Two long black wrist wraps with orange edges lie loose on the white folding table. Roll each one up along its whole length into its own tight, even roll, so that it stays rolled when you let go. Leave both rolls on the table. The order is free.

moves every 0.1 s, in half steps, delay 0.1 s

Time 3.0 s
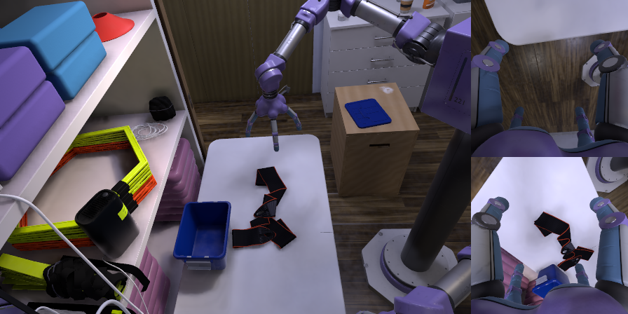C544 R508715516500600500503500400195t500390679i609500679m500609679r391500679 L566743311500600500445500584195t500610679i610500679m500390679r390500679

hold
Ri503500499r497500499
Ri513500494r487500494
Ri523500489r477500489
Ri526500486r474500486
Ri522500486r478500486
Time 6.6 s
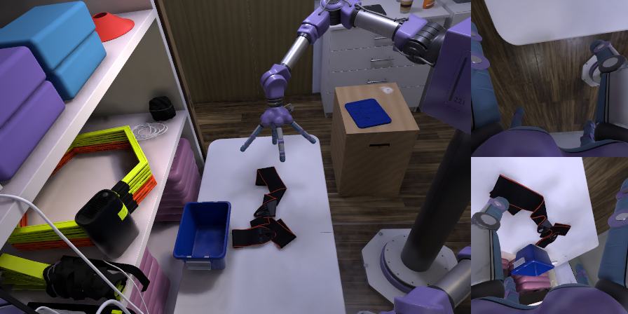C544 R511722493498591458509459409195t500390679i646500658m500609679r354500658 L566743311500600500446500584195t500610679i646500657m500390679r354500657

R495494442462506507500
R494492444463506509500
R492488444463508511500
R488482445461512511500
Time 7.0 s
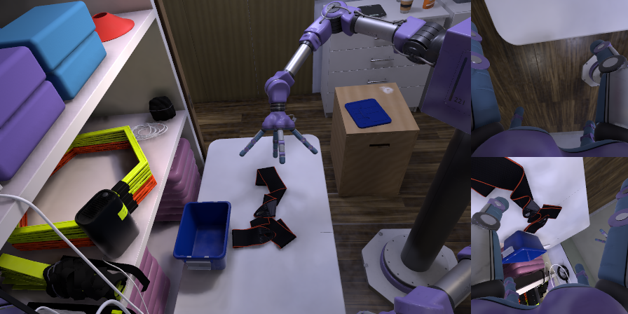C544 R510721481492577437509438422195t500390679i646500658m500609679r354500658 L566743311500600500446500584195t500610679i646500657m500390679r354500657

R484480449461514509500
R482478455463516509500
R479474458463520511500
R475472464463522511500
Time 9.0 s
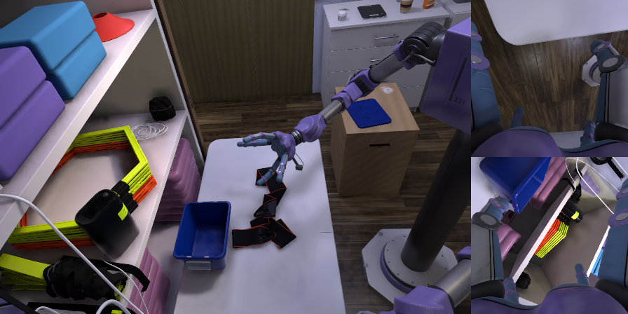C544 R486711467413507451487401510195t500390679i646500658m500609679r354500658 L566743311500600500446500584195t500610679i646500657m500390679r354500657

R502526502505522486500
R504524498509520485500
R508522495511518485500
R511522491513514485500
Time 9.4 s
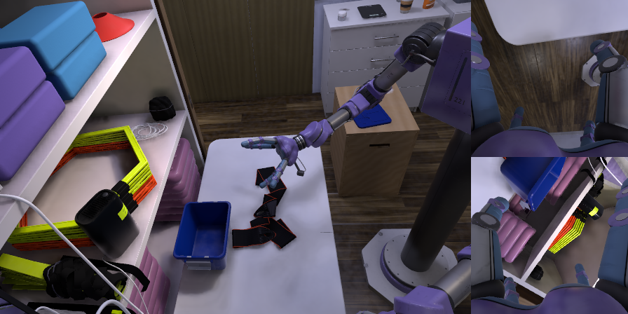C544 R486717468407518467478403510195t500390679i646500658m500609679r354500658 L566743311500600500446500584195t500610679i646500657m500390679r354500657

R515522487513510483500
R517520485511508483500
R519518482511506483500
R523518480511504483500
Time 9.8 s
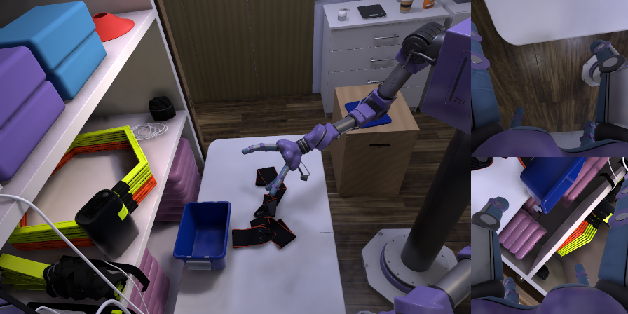C544 R489722466408531477467406504195t500390679i646500658m500609679r354500658 L566743311500600500446500584195t500610679i646500657m500390679r354500657

R522516478511502483500
R523514480509500483500
R521512480509498485500
R520510478507498487500
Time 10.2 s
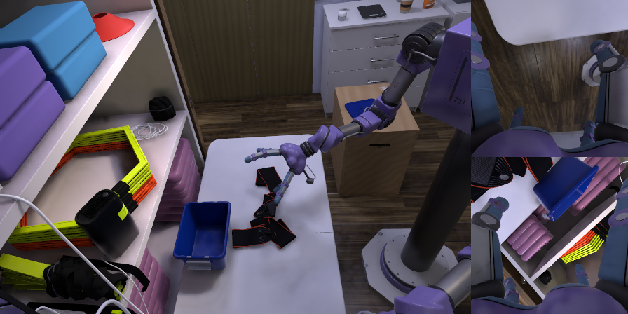C544 R494726462412543481456410497195t500390679i646500658m500609679r354500658 L566743311500600500446500584195t500610679i646500657m500390679r354500657

R520508478507496487500
R519506480505496490500
R517504485505496490500
R515504485505496492500
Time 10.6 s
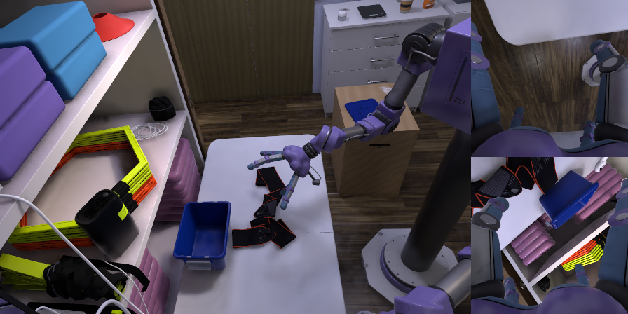C544 R498728457416552482449414491195t500390679i646500658m500609679r354500658 L566743311500600500446500584195t500610679i646500657m500390679r354500657

R513504487504498494500
R509504491502498496500
R508502493502498496500
hold
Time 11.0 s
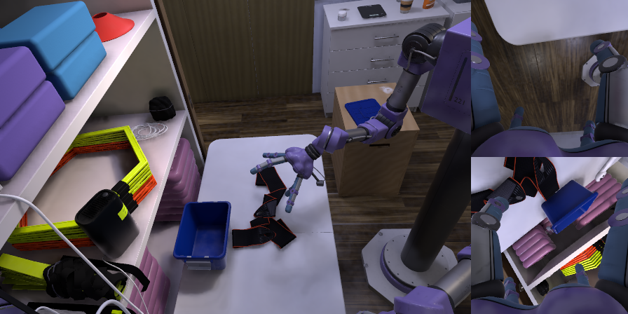C544 R501729455419556482445417488195t500390679i646500658m500609679r354500658 L566743311500600500446500584195t500610679i646500657m500390679r354500657

hold
hold
R500502498502500496500t500504500m500497500 L500494506500504506500t500496500m500504500
R498504494502502494500t500512500m500488500 L501488514501508514500t500488500m500512500
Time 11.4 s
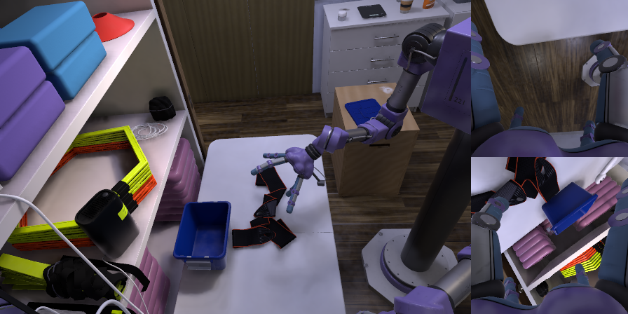C544 R502729454420557481444418487195t500390679i646500658m500609679r354500658 L566743312500600500446500584195t500610679i646500657m500390679r354500657

R497506492501504490500t500512500 L500482522504512524500t500488500m500512500
R497512492501504486500t500510500m500489500 L500476528505516532500t500490500m500511500
R495512488503504482500t500506500m500489500 L501470534505522540500t500494500m500511500
R493514489504506478500t500505500m500489500 L501466542506526546500t500495500m500511500
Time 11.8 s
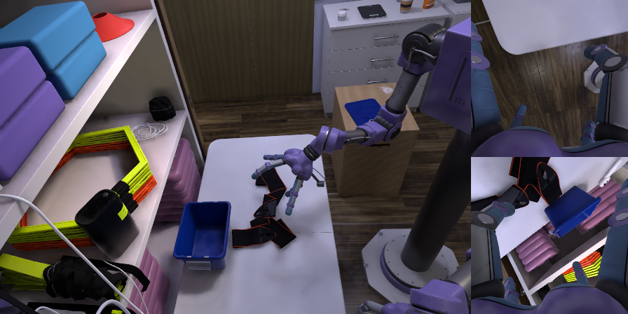C544 R502731453424563483438422488174t500403679i646500658m500597679r354500658 L566739316484599502454491588174t500597679i646500657m500403679r354500657

R493516485502506476500t500505500m500489500 L499466544508528548500t500495500m500511500
R493516487502506476500t500506500m500489500 L499468544508528550500t500494500m500511500
R493516487504506478500t500507500m500489500 L499472544508528550500t500493500m500511500
R493516485504506478500t500508500m500489500 L499476544508528550500t500492500m500511500
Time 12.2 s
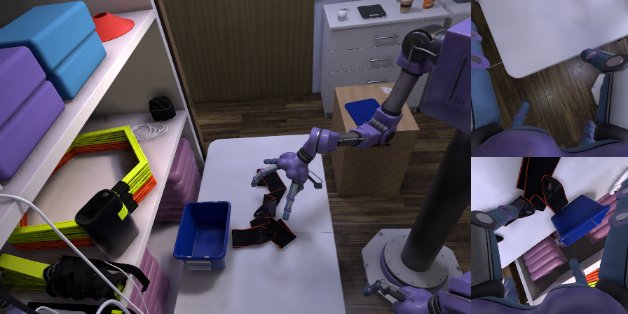C544 R501735450435575487426434489154t500410679i646500658m500584679r354500658 L565731325453587512478475594154t500590679i646500657m500417679r354500657

R493518485502506476500t500508500m500489500 L497478544508528552500t500492500m500512500
R493516487502506476500t500508500m500489500 L497482542508528552500t500492500m500512500
R491516487504506478500t500508500m500488500 L497486542508528552500t500492500m500512500
R491516485504506478500t500508500m500488500 L497488540508528552500t500492500m500512500
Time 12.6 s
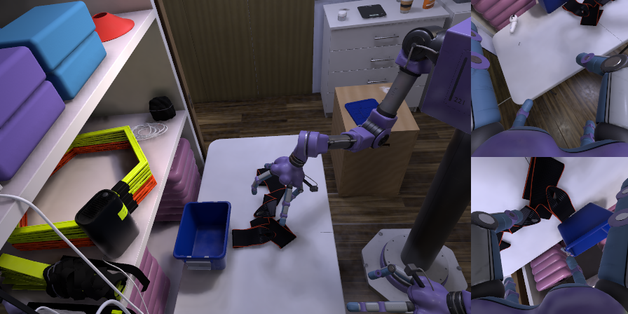C544 R499739447448585491415448491131t500420679i646500658m500570679r354500658 L564726336429565527508469595130t500580679i646500657m500430679r354500657

R493518485502506476500t500508500m500488500 L497494540508528550500t500492500m500512500
R493518487502506476500t500511500m500487500 L495498541508528550500t500489500m500512500
R491518487502506478500t500511500m500487500 L493500543508528552500t500489500m500513500
R491516487504506478500t500512500m500487500 L493502543508528552500t500488500m500513500
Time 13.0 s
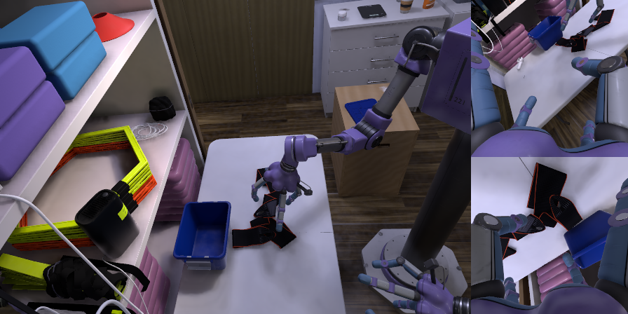C544 R498742445461592495408461494109t500429679i646500658m500558679r354500658 L563723344419539544534472590109t500571679i646500657m500443679r354500657

R493516487504506476500t500512500m500487500 L495504542508528550500t500488500m500513500
R493516487502504478500t500513500m500487500 L493506543508528548500t500487500m500513500
R493516489500504480500t500513499m500487499 L493506539507524544500t500487500m500513500
R493514491501504484500t500513499m500488499 L495504533505520536500t500487500m500513500
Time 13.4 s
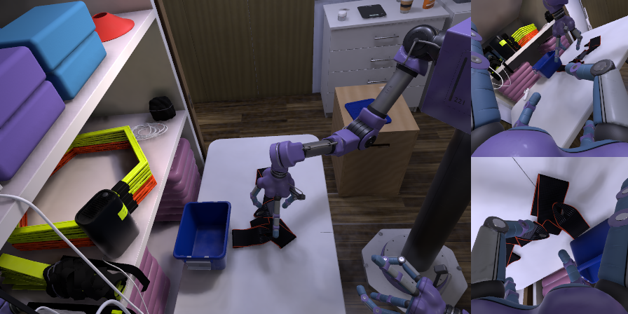C544 R497747442479598499402479497075t500447679i646500658m500541679r354500658 L562722355423503563563487577074t500553679i646500657m500460679r354500657

R495510492501504488500t500513500m500494500 L496502524502514526500t500487499m500506499
R498506496501502492500t500511500m500496500 L497502516501510518500t500487499m500506499
R500502498t500511500m500498500 L499500508501506510500t500487500
R500502500500500498500t500502499m500494498 Lt500497500m500502500
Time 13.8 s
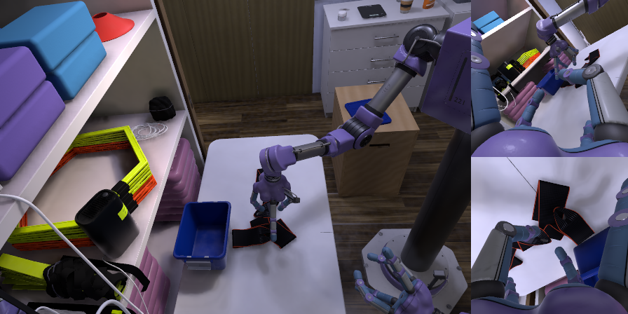C544 R497749440489599500401489500048t500463679i646500658m500531679r354500658 L561722361431485571572500569047t500537679i646500657m500471679r354500657

Rt500507497i497500503m500486494r503500503 L500500500t500496498i498500502m500510496r502500502
Rt500502499i499500500m500498499r501500500 Lt500496500i499500500m500501500r501500500
Rt500508498i498500502m500493497r502500502 Lt500493498i498500501m500507497r502500501
Rt500511496i495500504m500489494r505500504 Lt500489496i496500504m500512494r504500504
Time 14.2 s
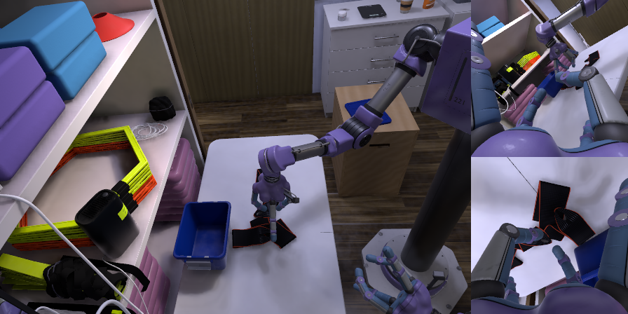C544 R497749440490599500401490500031t500470677i644500659m500521675r356500659 L561722361432484572573501568033t500529678i645500658m500477677r355500658

R498504506500496500500t500501502i502500498m500504503r498500498 Lt500501500i504500497m500497501r496500497
R495514518500488498500t500494503m500507504 Lt500500501i504500496m500500501r496500496
R491528537502478494500t500497502i502500499m500504503r498500499 Lt500505503i505500496m500490505r495500496
R488540553501468492500t500500501i502500498m500505502r498500498 Li504500496r496500496
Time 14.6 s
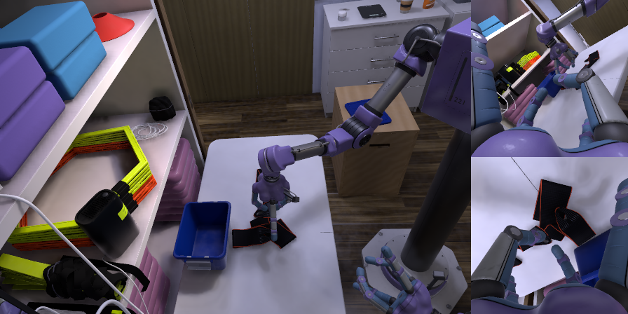C544 R496750442490600500401490496029t500473678i644500659m500522677r356500659 L561722361432484572573500568026t500525677i643500660m500479676r357500660

R487548561501462492500 Li503500497r497500497
R485550563501462492500 Li504500496r496500496
R486544557501466492500 Li505500496r495500496
R490532545502474494500 Li505500496r495500496
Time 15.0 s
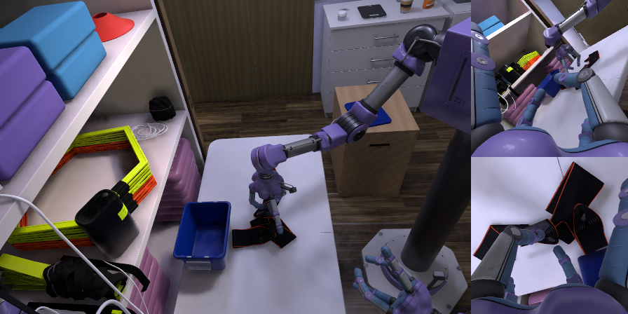C544 R494760454497600499405497470033t500473679i645500658m500526678r355500658 L561722361432485572573500568033t500527678i642500661m500474679r358500661

R494520527502484496500
hold
R500502502500498500500
hold
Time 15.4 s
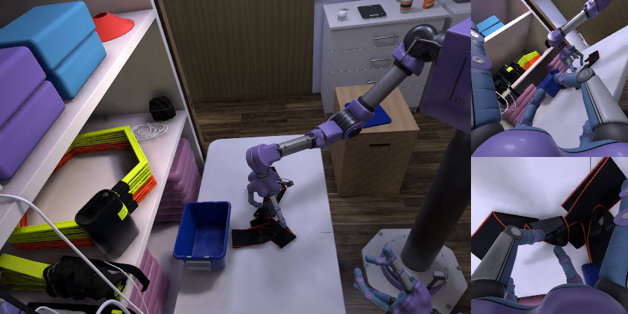C544 R492765460500600500409500458034t500473679i646500657m500526679r354500657 L561722361432485572573500568034t500527679i645500658m500474679r355500659

hold
R502514498502502498500m500499500
R504530494504502496500t500503499i498500502m500495498r502500502
R503538492504502494500t500500501i500500501m500499500r500500501
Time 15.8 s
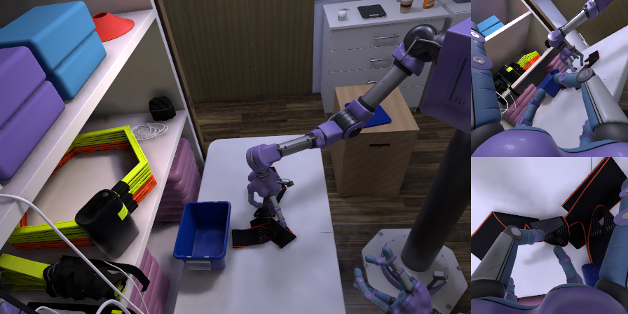C544 R492765460500600500409500458034t500473679i646500657m500526679r354500657 L561722361432484572573500568034t500527679i645500659m500474679r355500659

R504536494504502494500t500504499i498500502m500495498r502500502
R502522498t500499500i501500499m500502501r499500499
Rt500503498i499500501m500496498r501500501
Rt500499501i501500499m500502502r499500499
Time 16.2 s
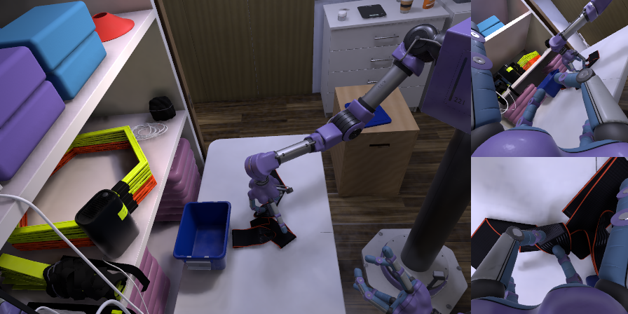C544 R493773459505600503409506459027t500476678i645500659m500523677r355500659 L561722361432485572573500568034t500527679i645500659m500474679r355500659

R500500500t500499501m500501501
Rt500502499i498500501m500497499r502500501
Rt500500501i501500499m500501500r499500499
R500502500t500500501
R500506500
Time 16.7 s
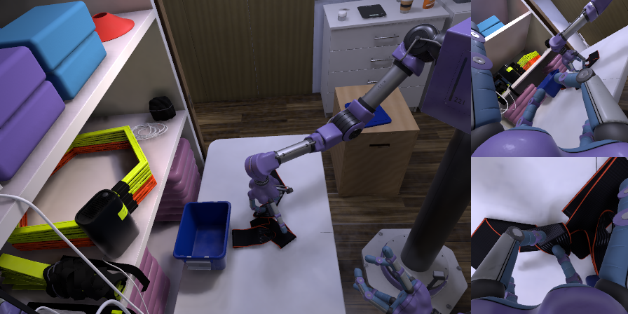C544 R493773459505600503409505459027t500476679i645500658m500523678r355500658 L561722361432484572573500568034t500527679i645500659m500474679r355500659

R500510500
R500510500
R500510500
R500510500
